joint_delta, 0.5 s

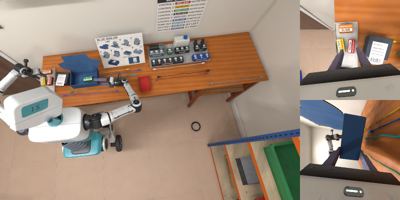R joints 48 66 -73 89 -4 60 -24, 459 -167 914, 15 99 -1, -1 -1 -100, 73. L joints 107 54 -103 94 -90 82 -130, 544 316 934, 22 4 -97, 18 -98 0, 52. Torso joints 300. Base. Camera -200 -592 2217, 32 -3 -95, -10 -100 0

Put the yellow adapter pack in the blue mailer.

R498499501499503502496490 L462546481454474445422500 B500500500
